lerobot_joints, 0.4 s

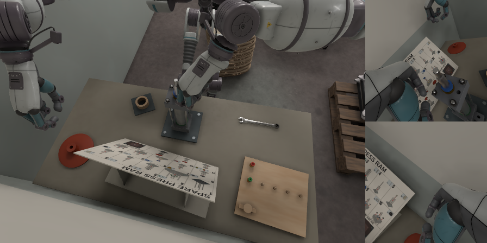R joints 149 62 -92 99 83 -75 34, 799 -353 304, 0 0 -100, 100 8 0, 4, tips 24 41 134, 27 76 136, 9 55 92. L joints 146 46 -88 118 87 -69 39, 670 40 266, 0 1 -100, -80 60 0, 4, tips 24 -41 133, 26 -76 135, 9 -54 92. Torso joints 289. Base. Camera 999 88 789, -42 -13 -90, -16 98 -6
{"right_j1.pos": 149.0, "right_j2.pos": 62.1, "right_j3.pos": -92.4, "right_j4.pos": 98.8, "right_j5.pos": 83.2, "right_j6.pos": -75.1, "right_j7.pos": 33.7, "right_grip.pos": 4, "right_thumb_x.pos": 23.6, "right_thumb_y.pos": 40.7, "right_thumb_z.pos": 133.7, "right_index_x.pos": 26.8, "right_index_y.pos": 76.4, "right_index_z.pos": 135.6, "right_middle_x.pos": 8.9, "right_middle_y.pos": 54.6, "right_middle_z.pos": 92.4, "left_j1.pos": 145.6, "left_j2.pos": 46.2, "left_j3.pos": -88.1, "left_j4.pos": 117.9, "left_j5.pos": 87.1, "left_j6.pos": -68.6, "left_j7.pos": 38.7, "left_grip.pos": 3, "left_thumb_x.pos": 24.1, "left_thumb_y.pos": -40.8, "left_thumb_z.pos": 133.5, "left_index_x.pos": 26.4, "left_index_y.pos": -76.0, "left_index_z.pos": 135.3, "left_middle_x.pos": 8.6, "left_middle_y.pos": -54.4, "left_middle_z.pos": 92.4, "t1.pos": 288.6, "forward.pos": 0.0, "left.pos": 0.0, "turn_left.pos": 0.0}

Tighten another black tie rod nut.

{"right_j1.pos": 149.1, "right_j2.pos": 62.1, "right_j3.pos": -92.3, "right_j4.pos": 98.8, "right_j5.pos": 83.2, "right_j6.pos": -75.2, "right_j7.pos": 33.7, "right_grip.pos": 4, "right_thumb_x.pos": 23.1, "right_thumb_y.pos": 40.2, "right_thumb_z.pos": 133.4, "right_index_x.pos": 26.8, "right_index_y.pos": 76.2, "right_index_z.pos": 135.6, "right_middle_x.pos": 8.9, "right_middle_y.pos": 54.8, "right_middle_z.pos": 92.1, "left_j1.pos": 142.3, "left_j2.pos": 44.8, "left_j3.pos": -87.6, "left_j4.pos": 114.3, "left_j5.pos": 91.9, "left_j6.pos": -63.8, "left_j7.pos": 24.5, "left_grip.pos": 3, "left_thumb_x.pos": 24.4, "left_thumb_y.pos": -40.5, "left_thumb_z.pos": 132.8, "left_index_x.pos": 26.2, "left_index_y.pos": -75.8, "left_index_z.pos": 135.2, "left_middle_x.pos": 8.6, "left_middle_y.pos": -53.9, "left_middle_z.pos": 92.2, "t1.pos": 287.6, "forward.pos": 0.0, "left.pos": 0.0, "turn_left.pos": 0.0}
